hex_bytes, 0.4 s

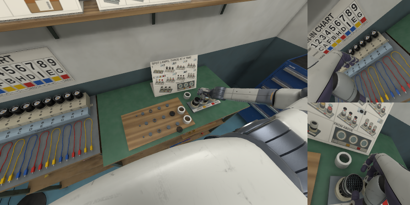R 351 644 491, -13 99 3, 9 -2 100, 30, tips 16 16 107, 16 78 108, 6 43 74, -10 41 64, -21 39 59. L -571 346 89, 0 100 0, 37 0 -93, 96, tips 15 12 123, 21 -106 124, 4 -106 125, -13 -107 122, -28 -104 102. Base. Head -22 55. Camera 746, 0 82 57, 100 0 0

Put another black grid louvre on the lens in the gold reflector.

91C6127F88007DD8B8AE98008008008008008008008008008007F2819800800800800800800800800800000800800800800800800800800800800800800800800800800800800800800
